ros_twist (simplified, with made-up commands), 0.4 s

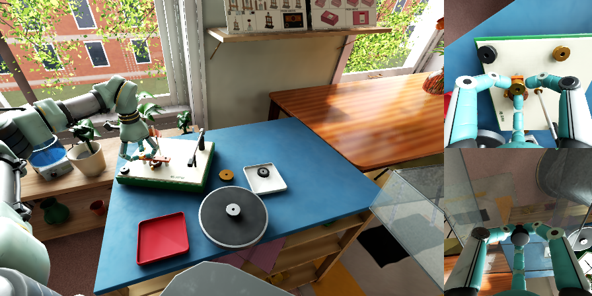R 398 -333 302, 0 0 -100, 0 100 0, 15, tips 0 -13 144, 14 10 144, -13 10 145. L 473 510 78, 0 0 -100, 72 70 0, 27, tips 0 22 132, 19 -10 132, -19 -10 132. Base. Head 24 38. Camera 104 35 533, 72 32 -62, 41 -91 0

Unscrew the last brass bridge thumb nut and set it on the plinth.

right_twist: {linear: {x: 0.000, y: 0.000, z: 0.000}, angular: {x: 0.00, y: 0.00, z: 0.00}}
right_gripper: {position: 0.042}
right_thumb: {thumb_x: 0.000, thumb_y: 0.000, thumb_z: 0.000}
right_index: {index_x: 0.000, index_y: 0.000, index_z: 0.000}
right_middle: {middle_x: 0.000, middle_y: 0.000, middle_z: 0.000}
left_twist: {linear: {x: 0.001, y: 0.000, z: 0.000}, angular: {x: 0.00, y: 0.00, z: -1.52}}
left_gripper: {position: 0.022}
left_thumb: {thumb_x: 0.000, thumb_y: -0.010, thumb_z: 0.002}
left_index: {index_x: -0.007, index_y: 0.001, index_z: 0.002}
left_middle: {middle_x: 0.010, middle_y: 0.005, middle_z: 0.002}
cmd_vel: {linear: {x: 0.000, y: 0.000}, angular: {z: 0.000}}
head: {pan: 0.00, tilt: 0.00}
